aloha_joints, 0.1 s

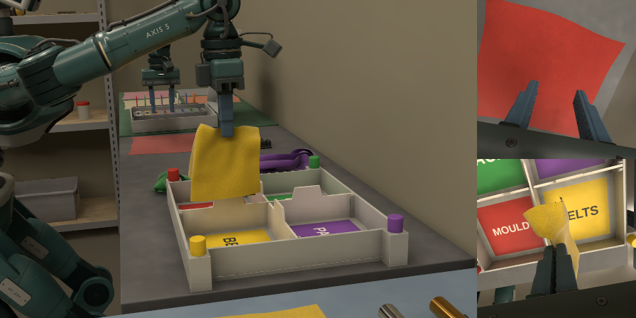R joints 108 67 -87 63 88 -110 -5, 465 -544 205, 1 0 -100, 1 -100 0, 3. L joints 100 58 -90 115 99 -96 -33, 403 243 119, -1 0 -100, -100 0 1, 44. Torso joints 307. Base. Camera 308 -1485 401, 18 95 -25, 98 -19 -4
[1.750, 1.020, -1.566, 2.010, 1.730, -1.679, -0.569, 0.40, 1.885, 1.163, -1.512, 1.100, 1.528, -1.924, -0.081, 0.02, 0.307, 0.000, 0.000, 0.000]

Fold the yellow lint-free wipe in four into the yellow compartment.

[1.750, 1.020, -1.566, 2.010, 1.730, -1.679, -0.569, 0.40, 1.876, 1.173, -1.512, 1.108, 1.529, -1.916, -0.082, 0.00, 0.307, 0.000, 0.000, 0.000]
